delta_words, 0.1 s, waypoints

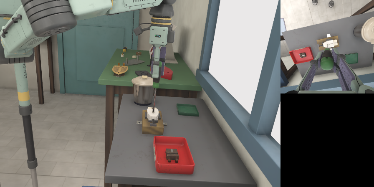R 69 207 789, 0 100 0, 22 0 98, 28. Base. Camera 1123, 2 35 94, 100 -6 0

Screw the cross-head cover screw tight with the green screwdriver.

R left 1 down 2 away 2 cw 40 close 9 B500500500
